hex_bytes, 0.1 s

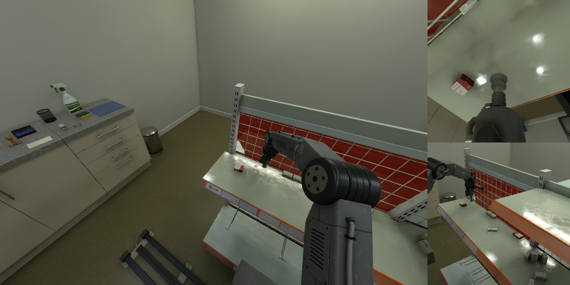R 271 590 517, 0 100 5, 64 3 -77, 40. Base. Camera 679, 0 63 77, 100 0 0

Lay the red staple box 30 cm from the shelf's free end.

89C90A7F880D816897000800800800
